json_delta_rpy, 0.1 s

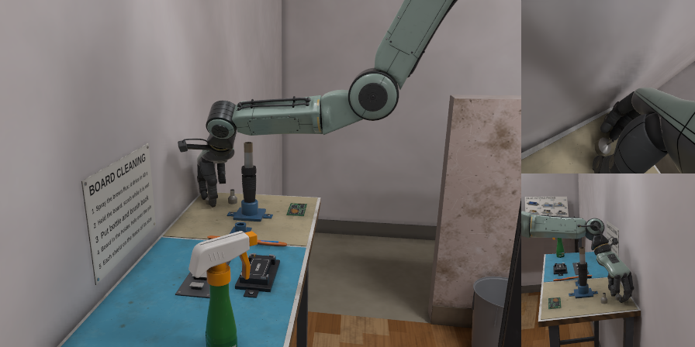R 670 34 19, 0 0 -100, 69 -73 0, 38, tips 19 28 149, 31 85 150, 8 85 150, -13 48 80. Camera -5 1041 457, 44 -85 -30, -89 -46 -2

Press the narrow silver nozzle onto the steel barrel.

{"arm": {"grip": 0.25, "thumb": {"thumb_x": 0.0, "thumb_y": 1.2, "thumb_z": 0.2}, "index": {"index_x": 0.1, "index_y": -2.4, "index_z": 0.7}, "middle": {"middle_x": 0.0, "middle_y": -1.6, "middle_z": 0.1}}}
